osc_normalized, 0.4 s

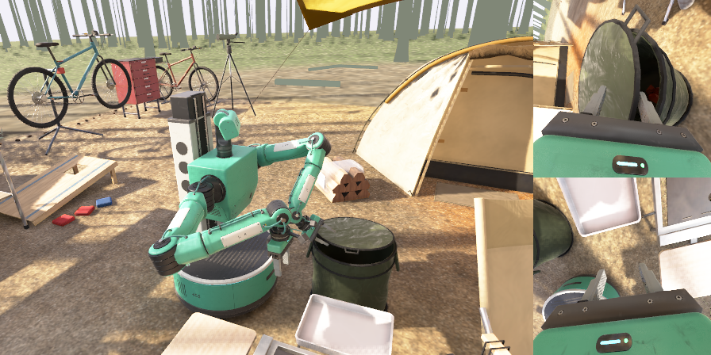R 502 -421 590, 5 0 -100, -4 -100 0, 60. L 569 -2 463, 74 36 -58, -31 -58 -76, 56. Camera 846 -1299 1341, -37 84 -40, 92 40 -3

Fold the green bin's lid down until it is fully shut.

[0.001, 0.001, 0.000, 0.000, 0.000, 0.000, -0.09, -0.020, -0.032, -0.181, 0.056, 0.082, -0.029, -0.10]
